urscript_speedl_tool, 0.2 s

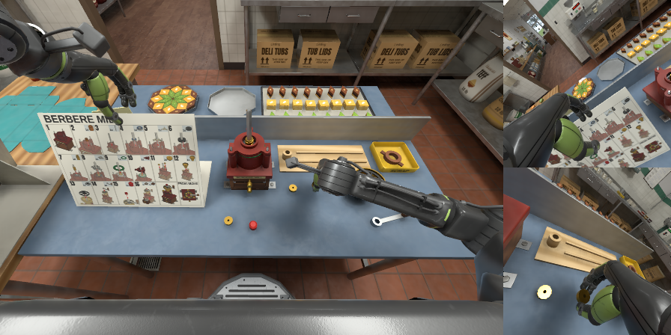R 211 556 334, 0 100 1, 42 -1 91, 20, tips 15 27 124, 24 62 125, 7 61 125, -10 42 57, -22 42 51. L -273 276 348, 0 100 0, 0 0 -100, 42, tips 15 -18 125, 24 -75 126, 6 -75 125, -9 -40 66, -21 -39 60. Base. Head 0 54. Camera 618, 0 81 58, 100 0 0

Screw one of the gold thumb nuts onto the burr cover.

speedl(in_tool([0.107, -0.017, -0.186, 0.00, 0.00, -0.05]), a=5) # right
rq_move(242) # right
set_thumb([0.000, 0.000, 0.000]) # right
set_index([0.000, 0.000, 0.000]) # right
set_middle([0.000, 0.000, 0.000]) # right
set_ring([0.000, 0.000, 0.000]) # right
set_little([0.000, 0.000, 0.000]) # right
speedl(in_tool([0.000, 0.000, 0.000, 0.00, 0.00, 0.00]), a=5) # left
rq_move(142) # left
set_thumb([0.000, 0.000, 0.000]) # left
set_index([0.000, 0.000, 0.000]) # left
set_middle([0.000, 0.000, 0.000]) # left
set_ring([0.000, 0.000, 0.000]) # left
set_little([0.000, 0.000, 0.000]) # left
set_base([0.000, 0.000, 0.00])
set_head([0.00, 0.00])
